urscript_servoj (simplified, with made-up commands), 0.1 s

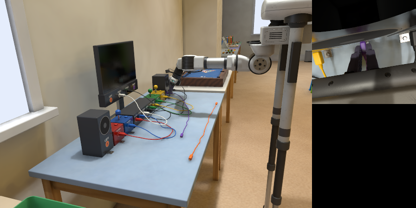R joints -3 91 100 77 -68 -74 -79, 830 -349 51, 42 -1 -91, 0 -100 1, 11. Torso joints 593. Base. Camera 301 1341 500, 34 -89 -29, -94 -34 -6
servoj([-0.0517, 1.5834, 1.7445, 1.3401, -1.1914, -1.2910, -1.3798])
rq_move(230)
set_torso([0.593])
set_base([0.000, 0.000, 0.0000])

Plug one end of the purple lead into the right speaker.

servoj([-0.0523, 1.5849, 1.7450, 1.3439, -1.1918, -1.2944, -1.3832])
rq_move(204)
